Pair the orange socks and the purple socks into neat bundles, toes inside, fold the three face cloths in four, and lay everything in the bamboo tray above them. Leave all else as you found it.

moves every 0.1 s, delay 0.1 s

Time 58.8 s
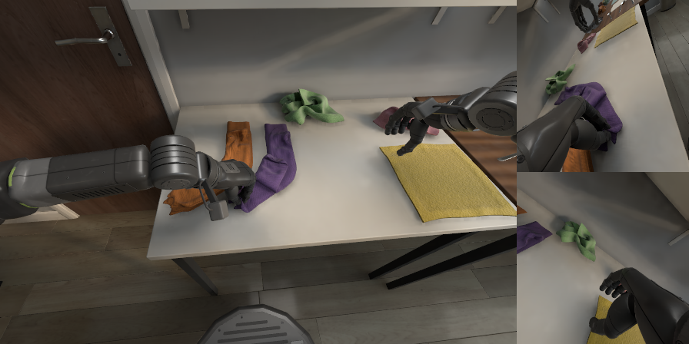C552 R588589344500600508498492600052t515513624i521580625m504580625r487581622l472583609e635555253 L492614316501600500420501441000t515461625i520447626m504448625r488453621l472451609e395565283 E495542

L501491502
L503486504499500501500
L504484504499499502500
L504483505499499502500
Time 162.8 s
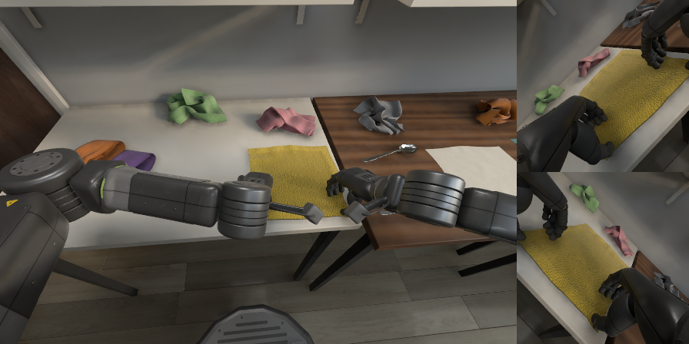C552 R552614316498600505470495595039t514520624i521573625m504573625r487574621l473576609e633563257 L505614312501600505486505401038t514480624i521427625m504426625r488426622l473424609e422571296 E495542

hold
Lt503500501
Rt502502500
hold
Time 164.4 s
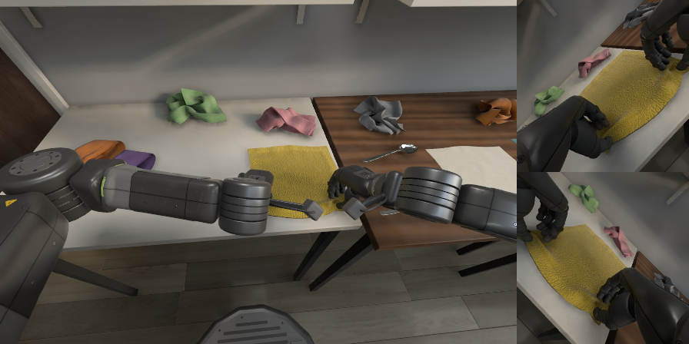C552 R552614317498600505470495595013t515531625i521558626m504559625r487562621l472561609e632564258 L505614314501600505486505401014t515469625i521441626m504438625r488442622l472438609e422570296 E495542

R498502502t500506500i500493500m500495500r500496500l500495500 L499502503t500494500i500506500m500504501r500506500l500506500
R498502502t500502499i500492499m500495500r500496500l500494500 L499502502t501494500i500506500m500504501r500506500l500506500
R499503502i500491498m500494500r500496500l500494500 L499503503t501494499i500507499m500505500r500506500l500506500
R499503502m500494500r500496500l501494500 Lt501493499i500507498m500506499r500505500l500506500
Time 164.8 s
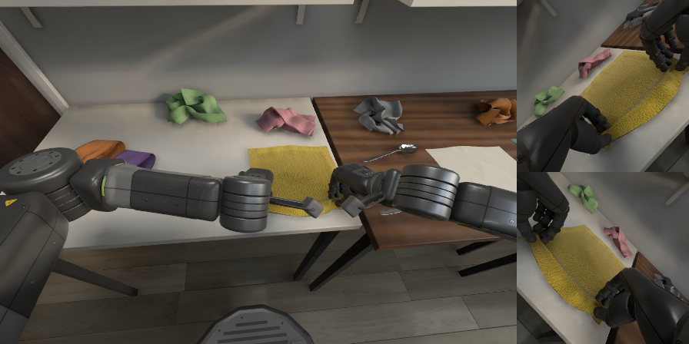C552 R551614318498600505470494595008t514531625i521553626m504553626r487557621l472554609e632564259 L505614315501600505486506401006t514466625i522447626m504443626r488450622l472445610e422570296 E495542

Ri500497499m500494499r500496500l501495500 L499503502t501497499i499507498m500506499l500506500
Rt501511498i499494498m500498498r500493500 Li499504499m500506500
Rt502523494i499488496m500496497r500493500 Li499502499m500505500
Rt504533488i498483493m501493496 Lm500506500
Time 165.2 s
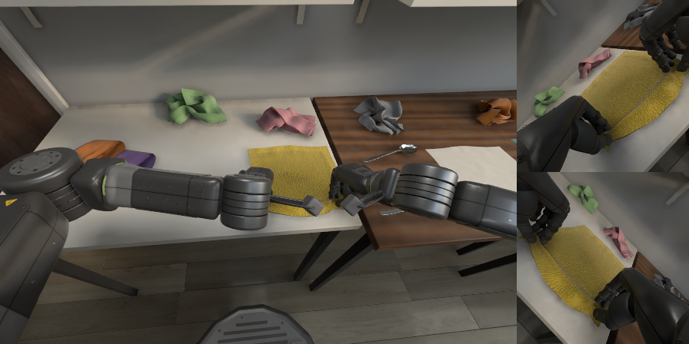C552 R551614319498600505470494595005t514531625i522551626m504550625r487550622l473549610e632564260 L505614316501600506486506401003t514467625i521449626m504449626r488453622l472451610e422570296 E495542

Rt504534486i497481492m501492496 Lt502483495i499508497m500503498
R499502500t504533486m501491496 L498503499t503472490i499513495m501505496
Ri497480491 Lt504463484i498517492m501507494
R499500501499500499500 L498500500m501508495
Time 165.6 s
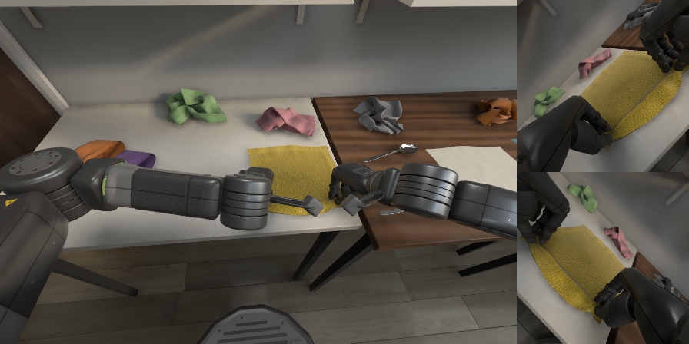C552 R551613319498600505470494595001t515534625i522551626m504549625r487547621l473549609e632564260 L505614316501600506486506401000t515465625i523451625m504450625r488453622l472451610e422570296 E495542

R500496502498500499500m500491496 L499495501499500500500
R500491504497500499500t504532486 L498490503498500500500
R499487506497500499500 L498487505497500500500t504467485
R498485506497500498500t505532486 L498485506497500501500
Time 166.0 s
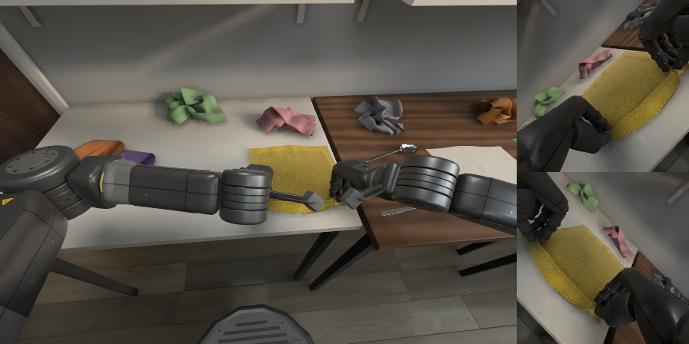C552 R551611320499600502470498595000t514535625i521551626m502548625r487547621l473549609e631564261 L505611316501600503486503401000t515464625i522449626m505449625r488453622l472451610e421569296 E495542

R498485507497500498500 L498485507496501501500
R498486509496500498500 L499485507495501501500
R499486511495499498500 L498486509495500500500
R499487513495499498500 L498487512495500500500
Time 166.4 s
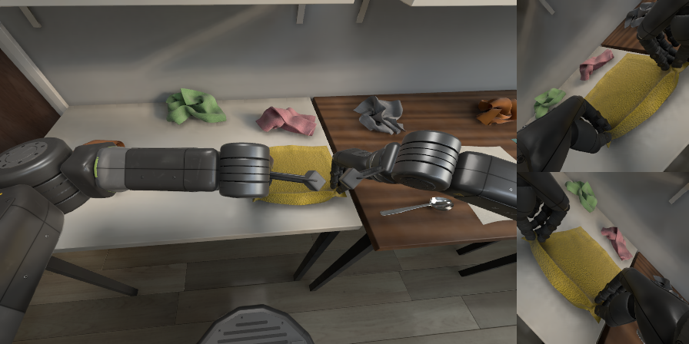C552 R551606324501600496470504595000t514535625i521551626m502548625r487547621l473549609e628563266 L504605319499600497485497401000t515464625i522449626m505449625r488453622l472451610e421565297 E495542

R498487515494500498500 L498488515494500501500
R497488518494500498500 L498488517493500501500
R497488520493500497500 L498489519493500501500
R497491520493500497500 L498491520493500501500e505490503
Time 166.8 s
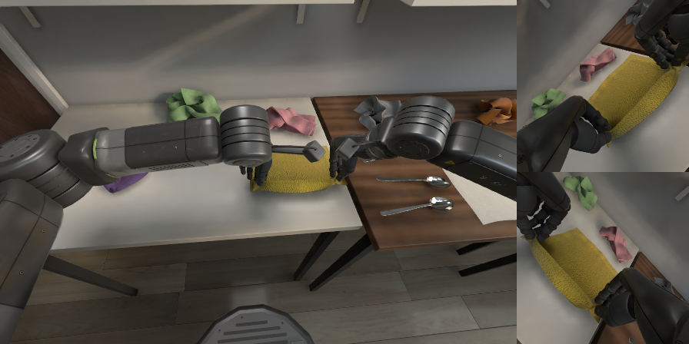C552 R550601330504599488470513594000t514535625i521551626m502548625r487547621l473549609e624563274 L504601326498599488485488402000t515464625i522449626m505449625r488453622l472451610e422562297 E495542

R497492520493500497500 L498493521492500501500
R498496520492500497500 L497496521492500501500
R498500520492500497500 L497499521491500501500
R497504520491500497500 L498503520491500501500
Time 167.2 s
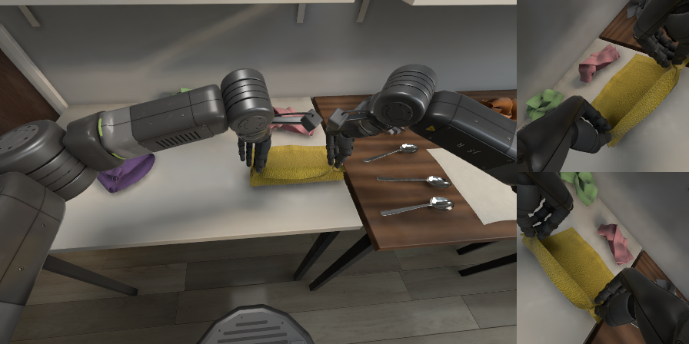C552 R550599338508597477470524592000t514535625i521551626m502547625r487547621l473549609e617563283 L503599334496597476486476404000t515464625i522449626m505449625r488453622l472451610e426559298 E495542

R497506521491500497500 L498506520491500501500
R497507520491500497500 L498509519491500501500
R498509518492500497500 L497510518491500501500
R498510515493500497500 L498510515492500502500
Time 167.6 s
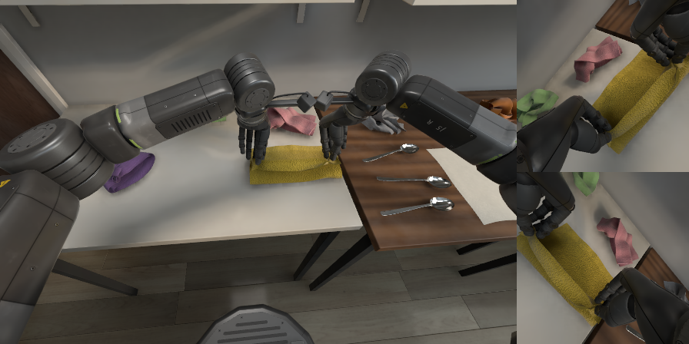C552 R549602345511593465471537588000t514535625i521550626m502547625r487547621l473549609e609563290 L503603341495593464486464408000t515464625i522450626m505449625r488453622l472451610e431560299 E495542

R498510512493500497500t505533485 L498509513493500502500
R498510510494500497500 L499510510494500501500
R499510509494500497500 L498511509494500501500
R499511507495500498500 L498512507494500501500
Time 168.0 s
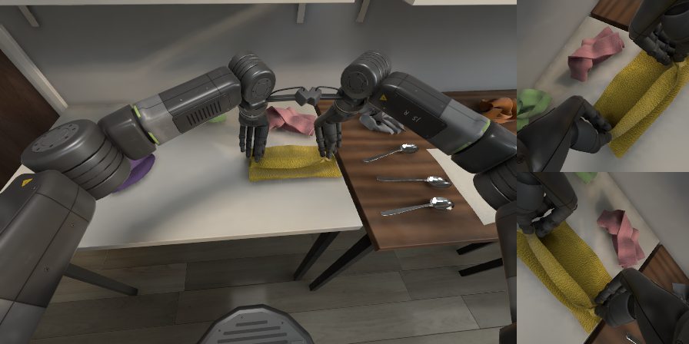C552 R549607350514589456473546585000t514535625i521550626m502547625r487547621l473549609e603564295 L502607346493589455487455412000t515464625i522450626m505449625r488453622l472451610e437561300 E495542

R499511506495500498500 L498511505495500501500
R499508503 L499508503497500500500
hold
R499499499500500500500 L499500499
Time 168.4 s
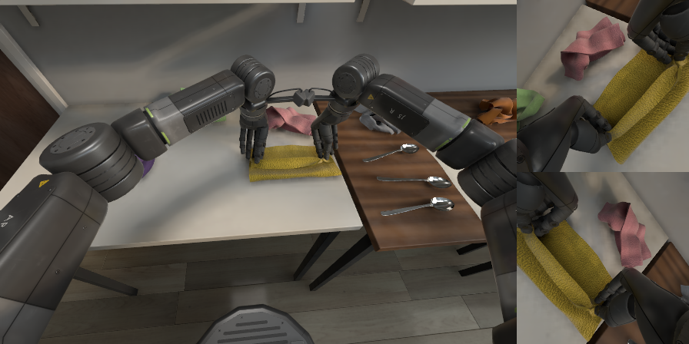C552 R549610351516586452474550582000t514534625i521550626m502547625r487547621l473549609e600565296 L502610347493587450487450414000t515464625i522450626m505449625r488453622l472451610e441562300 E495542

R500499499
hold
hold
hold
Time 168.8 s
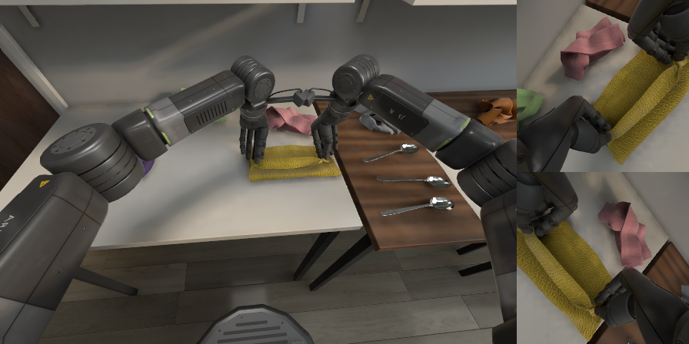C552 R549610351515586452474550582000t514534625i521550626m502547625r487547621l473549609e600565296 L502610347493587451487450414000t515464625i522450626m505449625r488453622l472451610e441562300 E495542

R499499500500499500500 L499499500
R499498501 L498499502500501500500
R499498503500498500500 L498499504500503500500
R499498503500497500500 L498499505500503500500
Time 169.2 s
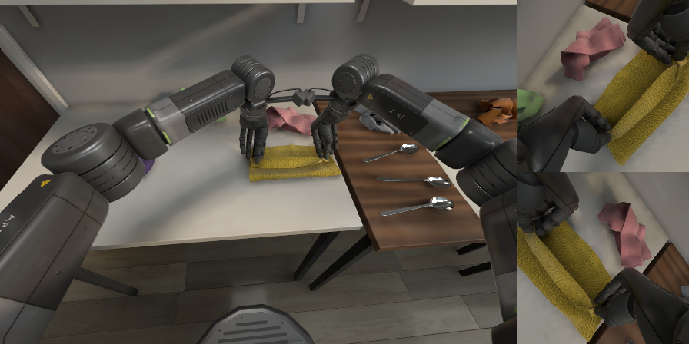C552 R549610352516586452473550582000t514534625i521550626m502547625r487547621l473549609e599565297 L502610348492587451486450415000t515464625i522450626m505449625r488453622l472451610e441562300 E495542

R499499503500497500500 L499498504500503501500
R499499502 L498498503
R499499501501499500500
L498499500
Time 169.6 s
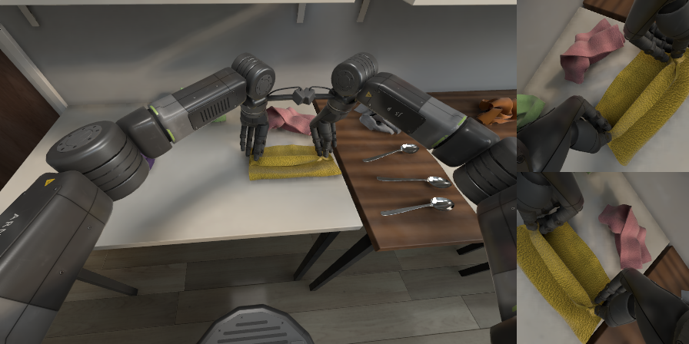C552 R548610353517587453470550581000t514535625i521550626m502547625r487547621l473549609e598565297 L502610350490586451484450415000t515464625i522450626m505449625r488453622l472451610e443561300 E495542

R500499499500499500500
R500499499
hold
L499499499
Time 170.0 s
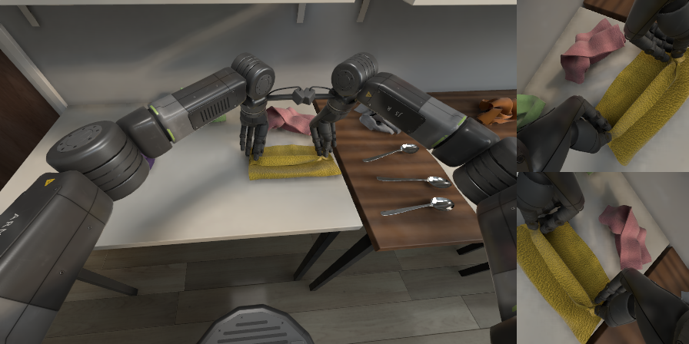C552 R548610354517587453469550581000t514535625i521550626m502547625r487547621l473549609e598565297 L502610350490586451484450415000t515464625i522450626m505449625r488453622l472451610e443561300 E495542

R500498499501500500500t504530488i498483493m502495497r500501501l499502500 L499499499502501499500t503470487i497516493m500507496r500499500l500498500
R500497500504500501500t503517494i499496498m501503499r500508501l499507500 L499498500504502499500t502484493i498504497m499499498r500493500l499493500
R500497501506500502500t502501499i500509500m500511501r500512500l499513500 L498497502506502498500t500500498i499491500m499490499r500486500l499486501
R500497502507500502500t501494500i500513500m500515501r500514500l500515500 L498497503507502498500t500507500i499487501m500489500r500488500l500486500
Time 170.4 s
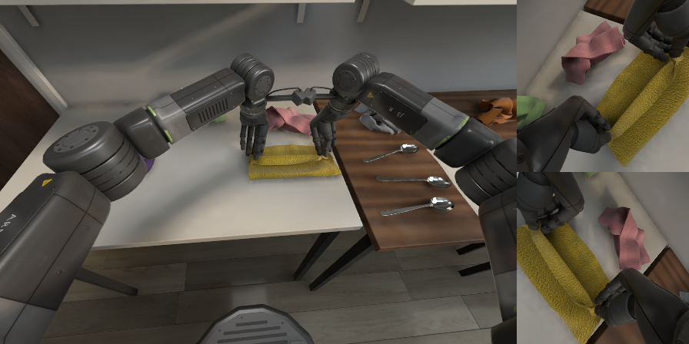C552 R549610354516589457469546583002t514537624i521555626m503552625r487554622l472555609e600565296 L502610351490589455482454413002t514463624i521446626m504445624r488446622l471444610e441562300 E495542

R500497503508500502500t501492500i500511498m501513500l500510500 L498497503508502498500t501509500i500486500m500489501r500493499e489499499
R499497504508500503500t500493500i500508499r500506500l501506500 L499498503508502498500i500492499m500494501r500494500l501494499
R499498504507500503500t500498500i500503500m501503500 L498498504508502498500t500503500i500498499m500498500
R500499505507500503500i500500501 L498498504507501498500i500501500
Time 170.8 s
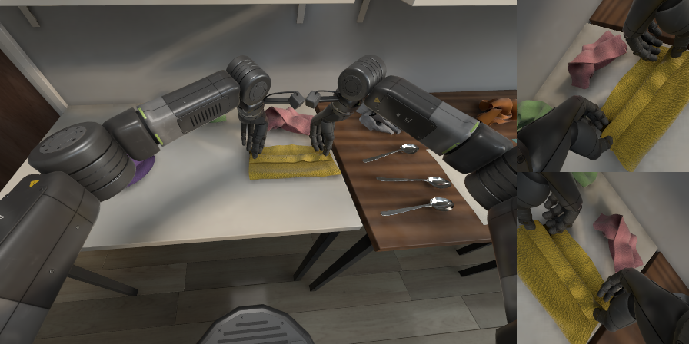C552 R549610356513593466467536587022t515529624i521566625m504565625r487564622l472566609e603566294 L501610353491593465478464409022t515471624i521434625m504435625r488436622l472434609e437562300 E495542

R500498506507500502500r500501500 L498498505507501498500
R500498507507500502500i500499500 L498498507507501498500t500499500
R499498508507500503500 L498499508508502498500
R499499509508499503500 L497499509508502498500
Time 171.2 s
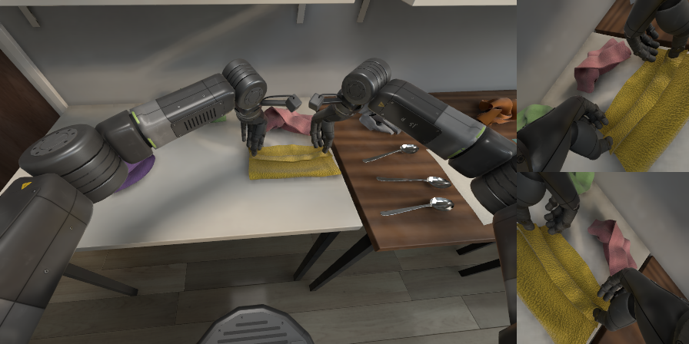C552 R549610360509596475466527590021t515529624i521564626m504565625r487565622l473566609e605566293 L501610357493596474476474407021t515471624i521435626m504435625r488435622l472433609e434563299 E495542

R500499509508499503500 L497499509508501498500
R500498509508500503500 L497498509508501497500
R500498508507501503500 L497499509508501497500
R500498508507501502500 L496499508507501498500
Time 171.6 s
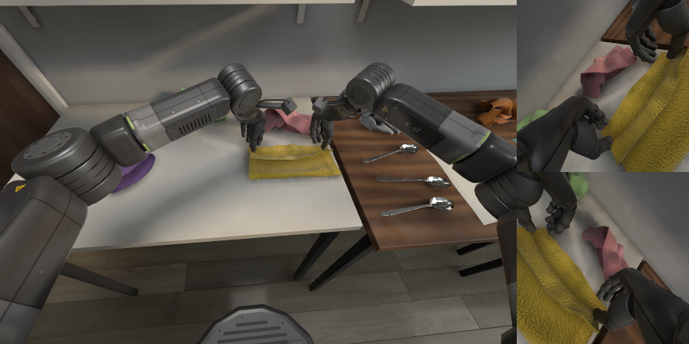C552 R549610364506599485465516592021t515529624i521564625m504565625r487565622l473566609e607568291 L500610361496599485474485405020t515471624i521435626m504435625r488435622l472433609e430564299 E495542

R500496506507501502500 L496496506507500498500
R501491505508501503500 L496491504508500498500
R503485504508502503500 L495485502508500498500
R504479503507502503500 L494479502507500498500e489492499
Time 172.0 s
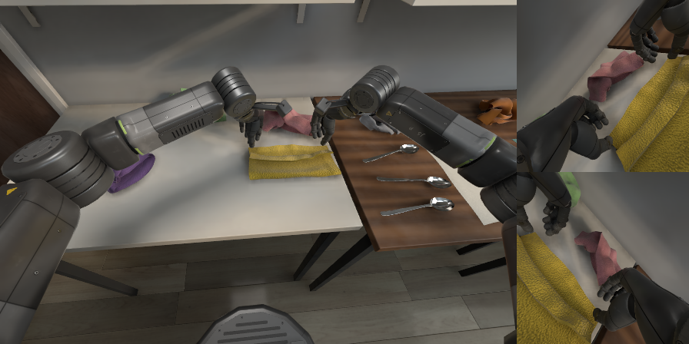C552 R549607367502600495466506594021t515529624i521564625m504565625r487565622l473566609e609568289 L499607364499600495473495404020t515470624i521435626m504435625r488435622l472433609e427564298 E495542

R503481502505502502500 L495481501506500498500e491491499
R501488500503501501500 L496489500
L499496499
hold
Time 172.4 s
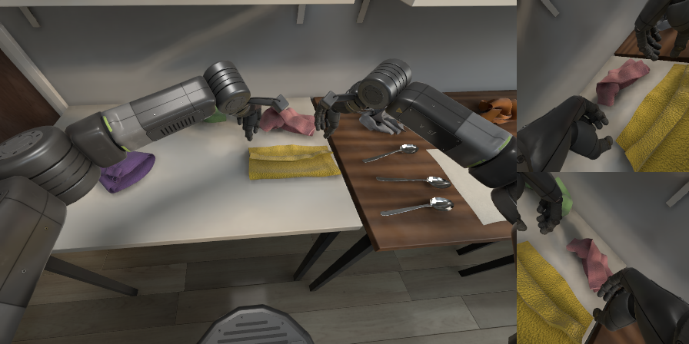C552 R550602368500600500468500595021t515529624i521564625m504565625r487565622l473566609e611567288 L498603365500600500473500404020t515470624i521435626m504435625r488435622l472433609e424562298 E495542

hold
R498497493503497501500t500503500i500497500m500497500r500497500l500497500 L503497493502502499500t500498500i500504500m500502500r500503500l500503500
R496495486506494502500t500505500i500495500m500495500r500494500l500495500 L507495486505504499500t500496500i500506500m500504500r500506500l500505500
R495494480509491503500t500505500i500495500m500495500l500495500 L510494480507506498500m500504500l500505500
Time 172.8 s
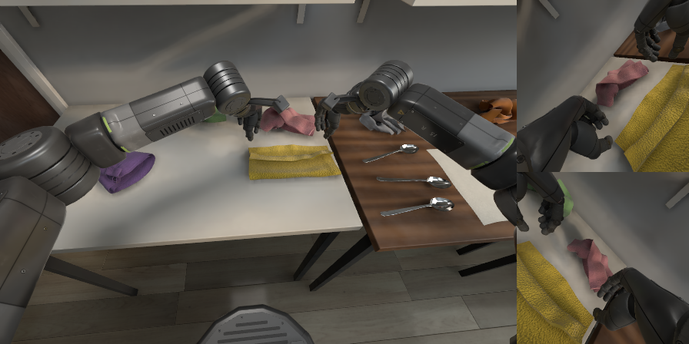C552 R550602366499600503465496593016t515532624i521562626m504562626r487562622l473564609e613567285 L499602362501600503471503404016t515469624i521439626m504437625r488438622l472436609e423562297 E495542

R495495478509490504500t500503499i500498499m500499499 L511494478507507498500t500496500m500504500
R496497476508491504500t501511497i500494498m500497499 L511496477506506498500t500498499i500503499m500501500
R496498475506493503500t500502500i500498500m500499500 L509498476505505498500t501491497i500506498m500502499
R497499473504496502500t501507498i500496499m500497499 L507500473t500501500i500501500m499500500
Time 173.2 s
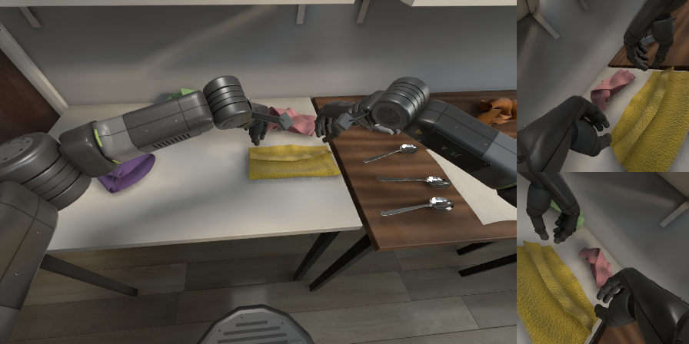C552 R548601358493599514454484588003t515540623i521556624m504559625r487559622l473561609e620568277 L504600354504599511463512408007t515464623i521444625m504440625r488441622l472438609e419564296 E495542

R498502471t501511496i500494498m500496499 L504502471501501499500t500495499i500502499m500502499
R500506470t500496501i500502500m500500501 L503506471t501491497i499504498m500503499e494504497
R502511472m500501501 L502511473t501486495i499507497m501504498
R502514480i500503502 L501514480t501491497i500504499m500502500
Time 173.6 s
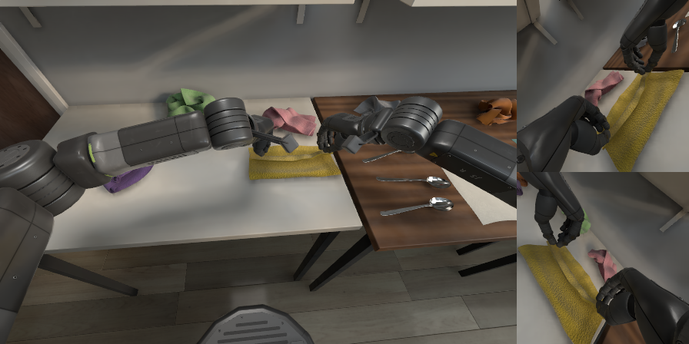C552 R548603347492598516453482587004t515539623i521557624m504558625r487559622l473561609e625568270 L505603344505599513463514408000t516457621i520446623m504443624r488441622l472438609e417567295 E495542

R501515488i500501501 L500516488t500498500i500502500
R500516495 L499516495500500500500t500508503i500496501m500497502
R499516498 L499516499t500509503i500496501
R499510500 L499511499m500498501
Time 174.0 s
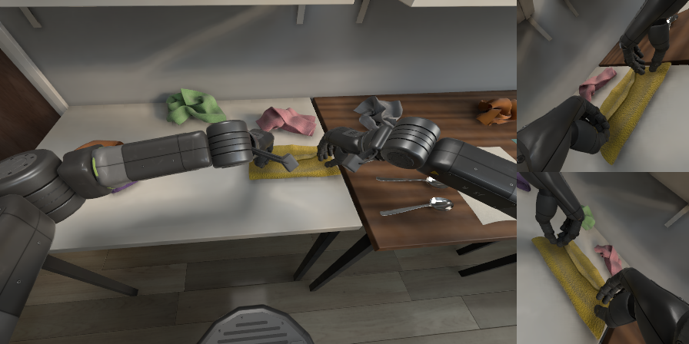C552 R549610344492599515453483587008t515535624i521558625m504558625r487559622l473561609e626569268 L505610341505599512463513408004t515461623i521443625m504442625r488441622l472438609e416571293 E495542

R499503500
L499499499
R499499499
hold
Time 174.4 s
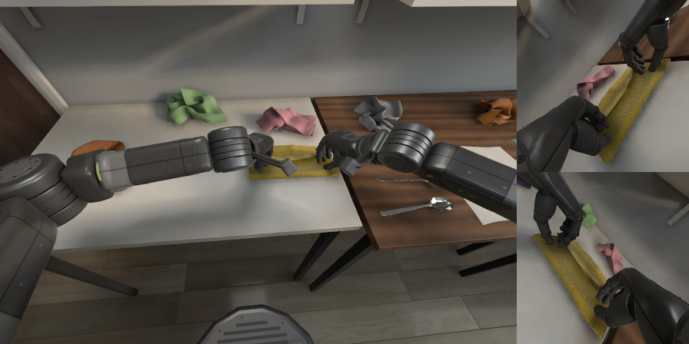C552 R549611345492599515453483587008t515535624i521558625m504558625r487559622l473561609e626570268 L505611341505599513463514408008t515465624i521442625m504442625r488441622l472438609e416571293 E495542

R499499501500499500500 L499499501
R499499504 L499499504
R498499507 L499499507
R498499509 L499499509
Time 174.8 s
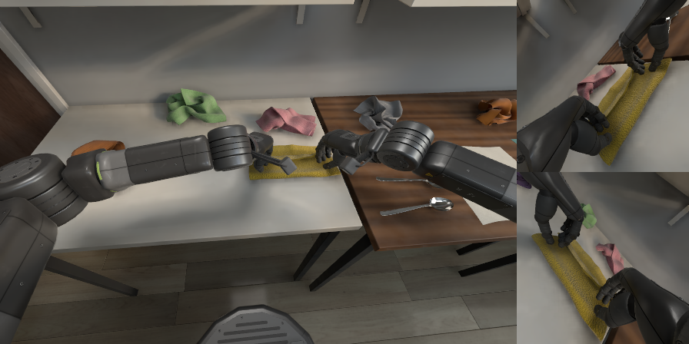C552 R548611346492599515453483586008t515535624i521558625m504558625r487559622l473561609e625570269 L505611343505599512462513408008t515465624i521442625m504442625r488441622l472438609e416571293 E495542

R498498510 L498499511
R498498511 L498498511
R498498511 L498498512
R498498512 L498498512
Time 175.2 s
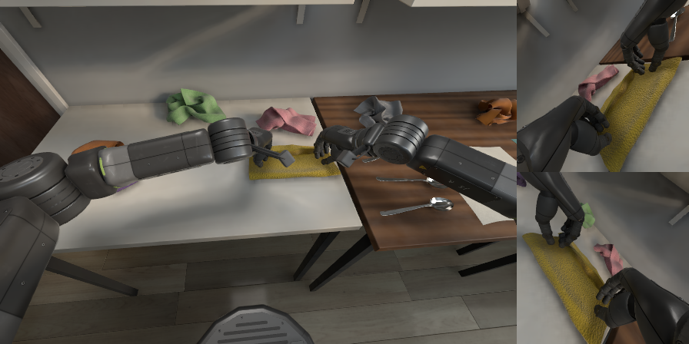C552 R548611351492599515453483586008t515535624i521558625m504558625r487559622l473561609e624571272 L505611347505599512463513408008t515465624i521442625m504442625r488441622l472438609e417571294 E495542

R497498513 L498498513e502496502
R498498514 L498498514e503495502
R498498515 L498498515e503496502
R498498515 L498498515
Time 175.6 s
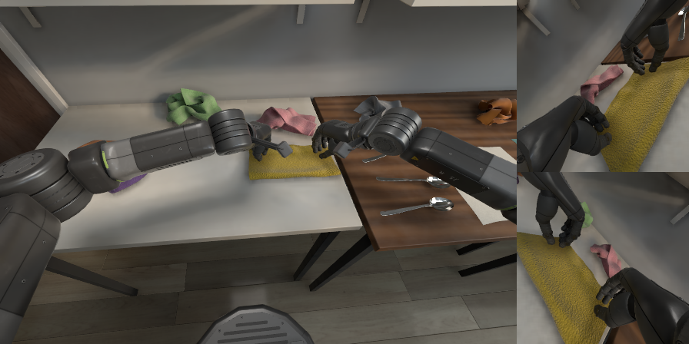C552 R547611356492599515453483586008t515535624i521558625m504558625r487559622l473561609e621572275 L504611353505599512462513408008t515465624i521442625m504442625r488441622l472438609e419570295 E495542

R498499516 L498499515
R498499517 L498499517
R498499518 L498500518
R497500517 L499500518501501499500
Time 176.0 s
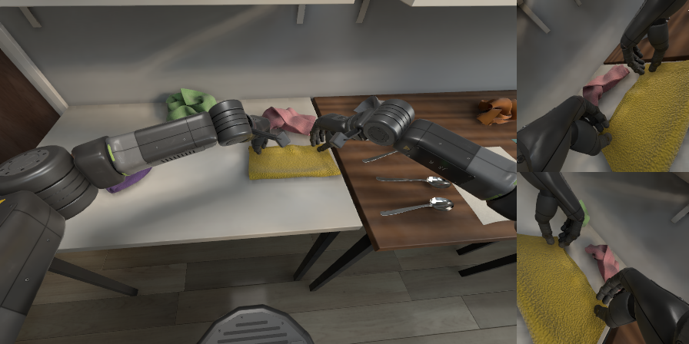C552 R547611363492599515453483586008t515535624i521558625m504558625r487559622l473561609e617572279 L504611360505599512462513408008t515465624i521442625m504442625r488441622l472438609e421569295 E495542

R498500515 L498500515
R498500512 L497500512
R499498509 L497499508
R500496505 L497497505
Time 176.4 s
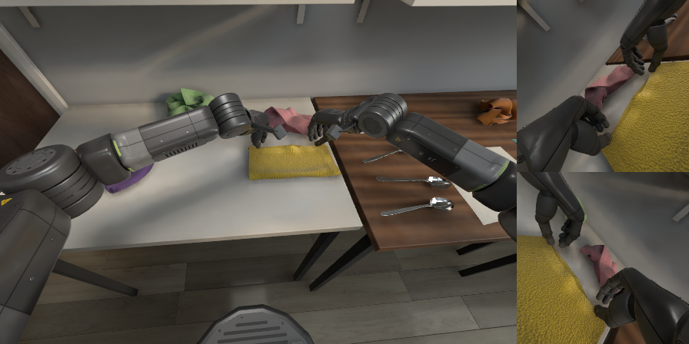C552 R546611369492599515453483586008t515535624i521558625m504558625r487559622l473561609e614573282 L503611365506599513462514409008t515465624i521442625m504442625r488441622l472438609e423569296 E495542

R501492502501501500500 L497493503
R501489500501502500500 L497490502
R502486500500503500500 L496488501
R502485500500503500500 L496487500
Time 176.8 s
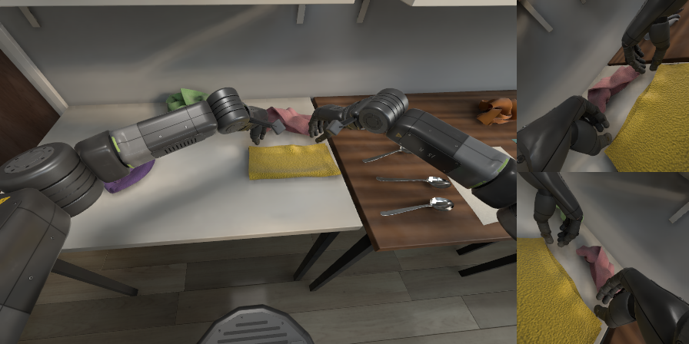C552 R547608370492598515454483587008t515535624i521558625m504558625r487559622l473561609e614572283 L502609367506599513462514409008t515465624i521442625m504442625r488441622l472438609e422568296 E495542

R502484500500504500500 L496486500
R502485499 L497487500e499490502
R502488499500502499500e501492502 L497490499
R501493499 L498494499
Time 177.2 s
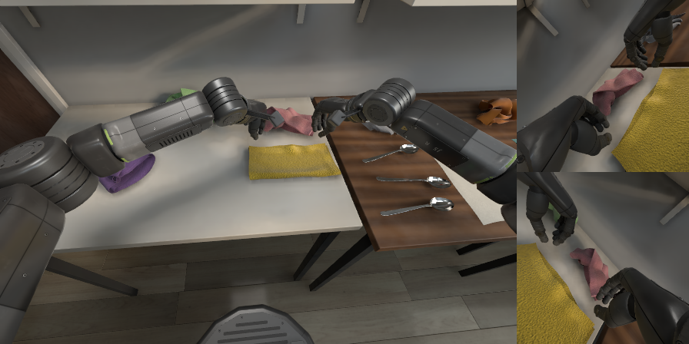C552 R548603370493599516458483589008t515535624i521558625m504558625r487559622l473561609e615569283 L502604367506599513462514409008t515465624i521442625m504442625r488441622l472438609e421564296 E495542

R500497499500501500500
hold
R499499499
R499498499t500497500i500503500m500503500r500503500l500503500 Lt500503500i500496500m500497500r500497500l500497500
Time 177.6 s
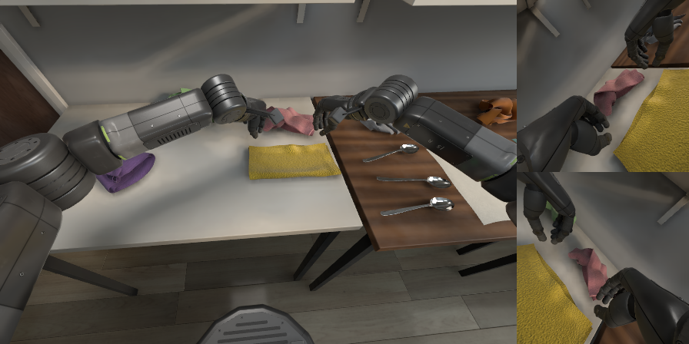C552 R548603370493599516459483589008t515535624i521558625m504558625r487559622l473561609e615569283 L501604367506599513462514409008t515465624i521442625m504442625r488441622l472438609e421564296 E495542

R502496496500501500500t500491500i500509500m500509500r500509500l500507500 L499498497500503500500t500509500i500491500m500491500r500492500l500492500
R507493494500502499500t500486500i500514500m500512500r500511500l500511500 L499498494500506501500t500514500i500486500m500488500r500486500l500488500
R511491492499503499500t500487500i500513500m500513500r500509500l501510500 L499497493499508501500t500514500i500487500m500487500r500489500l500489500
R513491491499503499500r500508500l500509500 L499497492499510500500i500491500m500491500r500491500l501491500
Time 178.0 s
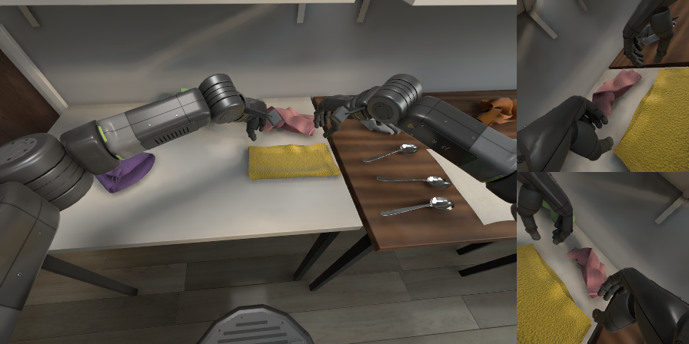C552 R551601368494599515461483590033t515523624i521571625m504570625r487570622l473571610e617568281 L501603365506599512456513411033t515477624i521429625m504430625r488429622l472427609e420564296 E495542

R514491489499503500500 L499497492499511500500
R515490489499503500500 L499498491499512500500
R516489488498504499500 L499497491499513501500
R517489488498505499500 L499497490499513501500
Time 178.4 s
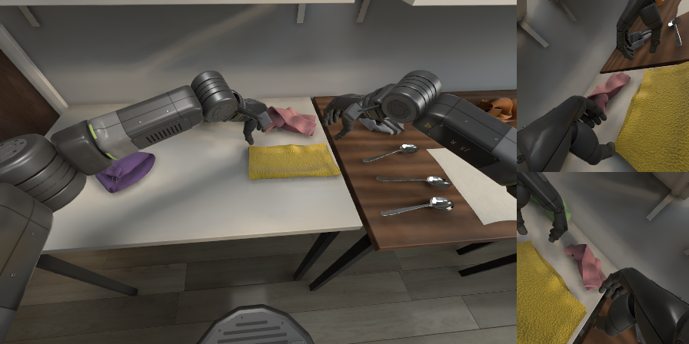C552 R557598364495599514465485592040t515519624i521574625m504574625r487575622l472576610e621565277 L501603362507599510442512419042t515482624i521425625m504425625r487425622l473422609e417564295 E495542

R518489487499505499500 L499497490499514500500
R520489487499504500500 L499498490499514500500
R521489487499504500500 L499499490499514501500
R521489487498505499500 L500499490499515501500
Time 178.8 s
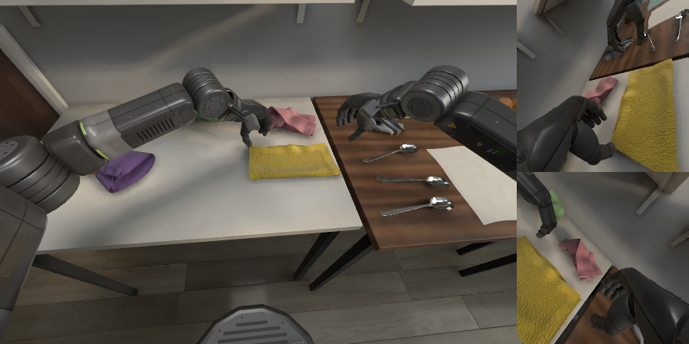C552 R565594359496599513471487595040t515519624i521574625m504574625r487575622l472576610e625563271 L501602359507599507428510432042t515482624i521425625m504425625r487425622l473422609e415564294 E495542

R521490486498505499500 L501499490499515501500
R521490486499505499500 L500499491500514501500
R522491486499505500500 L500499491500514501500
R522491487499504500500 L500499491499514501500
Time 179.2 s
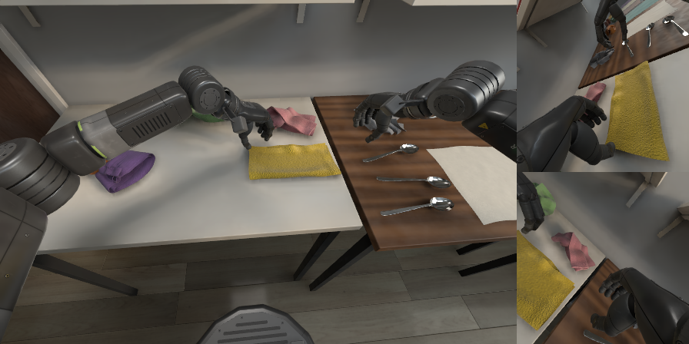C552 R574590354498599511477489597040t515519624i521574625m504574625r487575622l472576610e629560265 L501602355507600505416509447042t515482624i521425625m504425625r487425622l473422609e415565294 E495542

R522492487498504500500 L501500492499514500500
R522492487498504499500 L502502492499514500500
R521492487499505499500 L502504492500514501500e506502502
R521492488499505499500 L502505492500514501500e507501502
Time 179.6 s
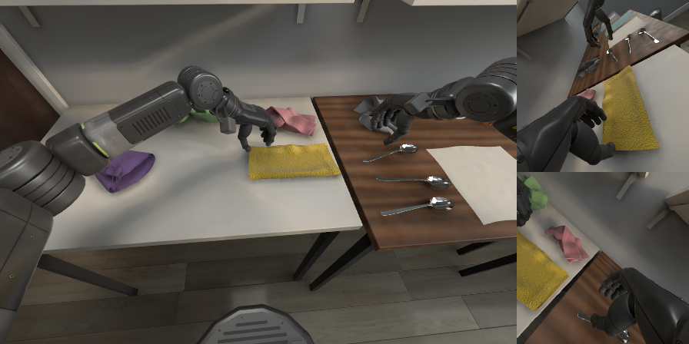C552 R583588349499600509483491598040t515519624i521574625m504574625r487575622l472576610e633557258 L502603352507600503407508464042t515482624i521425625m504425625r487425622l473422609e417566295 E495542

R521493488499504500500 L503506493500513501500
R520494489499504500500 L503507493499512501500
R518495489499504500500 L503507494500511501500
R517495490499503500500 L502506495500510501500
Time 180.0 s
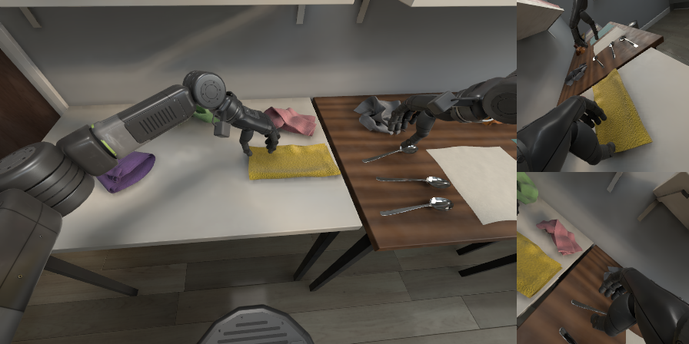C552 R591586345499600508489492599040t515519624i521574625m504574625r487575622l472576610e635555252 L504607350506600501402506480042t515482624i521425625m504425625r487425622l473422609e420568295 E495542

R515495491499503500500 L503505495500510501500
R513496492 L503504495500508500500
R508497495 L501502496500505500500
hold
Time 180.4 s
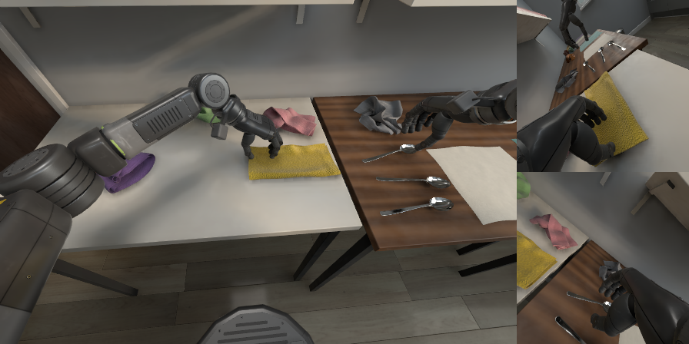C552 R596585343499600507491493599040t515519624i521574625m504574625r487575622l472576610e636553247 L505609349505600501401505491042t515482624i521425625m504425625r487425622l473422609e422569296 E495542

L499499499
hold
hold
L500502499
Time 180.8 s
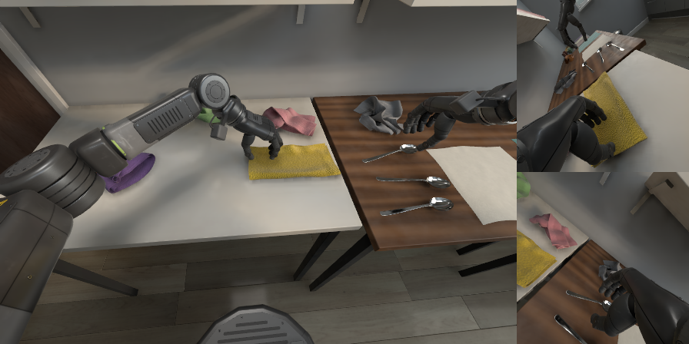C552 R596585343499600507491493599040t515519624i521574625m504574625r487575622l472576610e636553247 L505609349505600501401505491042t515482624i521425625m504425625r487425622l473422609e422569296 E495542

L501508499
L501512500
L500512500
L500510499
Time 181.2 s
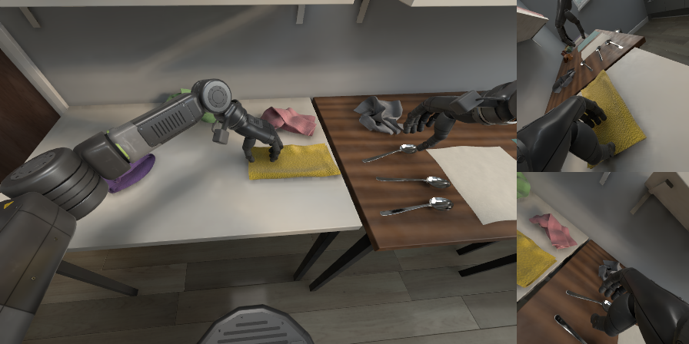C552 R596585343499600507491493599040t515519624i521574625m504574625r487575622l472576610e636553247 L505613349505600501400505492042t515482624i521425625m504425625r487425622l473422609e423571296 E495542

L499509499
L499508499
L499507499
L499506499
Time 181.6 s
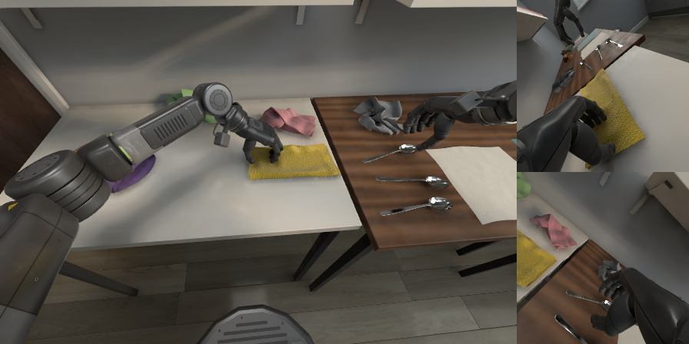C552 R596585343499600507491493599040t515519624i521574625m504574625r487575622l472576610e636554248 L506614350505600501401505491043t515482624i521425625m504425625r487425622l473422609e424572296 E495542

L498505499t500499501
L498504499i500500501
Lt499499501
hold
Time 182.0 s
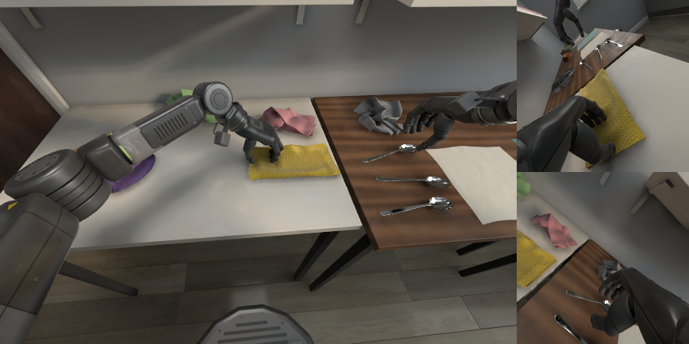C552 R596585343499600507491493599040t515519624i521574625m504574625r487575622l472576610e636554248 L505613349505600501400505491042t515482625i521425626m504425625r487425622l473422609e424572296 E495542

L498504499t499499500m500499501
hold
hold
L499504499t500494500i500507500m500505500r500506500l500504500
